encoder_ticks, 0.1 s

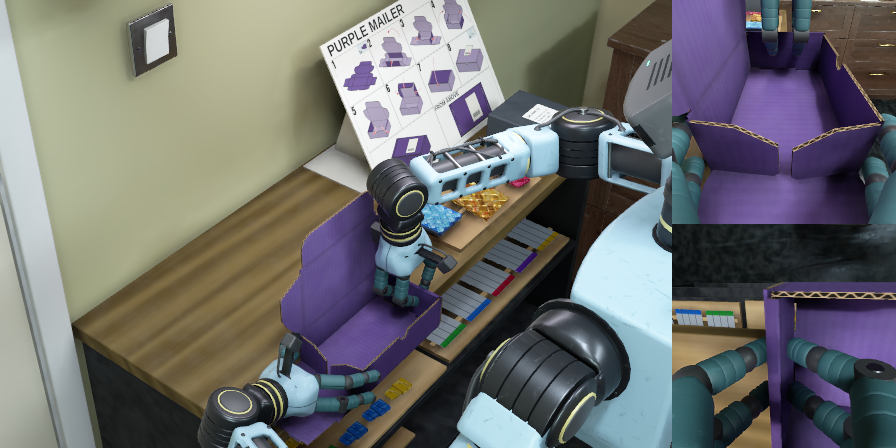R joints 76 15 -85 88 72 -101 -24, 460 -41 840, 2 -19 -98, -9 98 -19, 4, tips 19 -12 129, 19 8 127, -19 8 128, -19 -12 129. L joints 6 35 -9 94 107 -77 9, 443 145 827, 8 -95 -30, -100 -9 1, 112, tips 18 69 129, 19 -68 130, -19 -69 130, -19 69 130. Torso joints 630. Base. Camera -275 907 1879, 54 -58 -61, -73 -69 1
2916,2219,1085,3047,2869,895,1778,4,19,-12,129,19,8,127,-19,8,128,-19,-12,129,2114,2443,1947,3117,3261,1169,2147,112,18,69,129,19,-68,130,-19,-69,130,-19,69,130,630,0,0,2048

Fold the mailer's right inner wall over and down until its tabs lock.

2909,2218,1079,3042,2864,905,1776,1,19,-9,128,19,7,128,-19,7,128,-19,-3,125,2116,2443,1947,3116,3261,1168,2147,107,18,68,130,19,-65,131,-19,-70,129,-19,68,130,630,0,0,2048
